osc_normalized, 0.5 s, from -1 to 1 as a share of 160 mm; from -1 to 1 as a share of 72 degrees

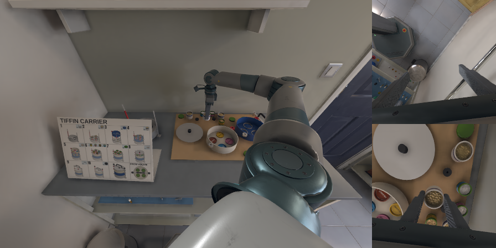R 495 -639 945, 0 0 -100, 64 -77 0, 48. L 198 553 1194, 0 0 -100, 0 100 0, 128. Base. Head -45 41. Camera 111 -60 1462, 53 -53 -66, -70 -71 0

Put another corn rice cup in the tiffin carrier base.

[0.463, 0.597, 0.135, -0.001, 0.001, -0.095, 0.29, 0.003, 0.002, -0.001, 0.000, 0.000, 0.000, -1.00, 0.000, 0.000, 0.000, 0.000, 0.000]
